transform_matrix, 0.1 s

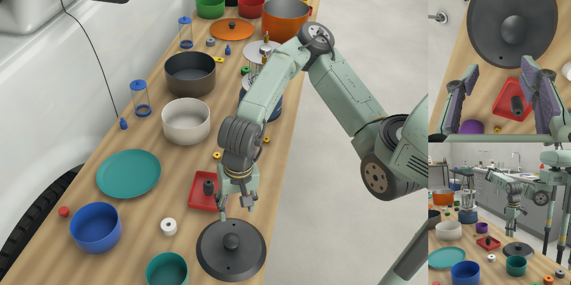R 455 257 101, 0 -1 -100, 51 86 -1, 60. Base. Camera 108 636 847, 52 -47 -71, -68 -74 -1
matrix: -0.860 0.510 0.001 0.455 0.510 0.860 -0.009 0.257 -0.006 -0.007 -1.000 0.101; gripper: 0.060
base: 0.000 0.000 0.000

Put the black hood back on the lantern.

matrix: -0.860 0.510 0.002 0.433 0.510 0.860 0.000 0.291 -0.002 0.001 -1.000 0.082
